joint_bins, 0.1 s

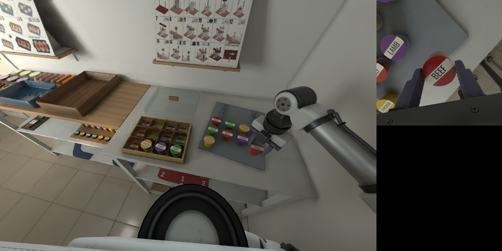R joints 105 96 -75 127 104 -98 75, 518 -248 110, 0 -1 -100, -79 -61 1, 48. Torso joints 605. Base. Camera 247 5 533, 65 4 -76, 6 -100 0

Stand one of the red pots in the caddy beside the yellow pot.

121 131 130 136 132 131 143 107 128 128 128 128
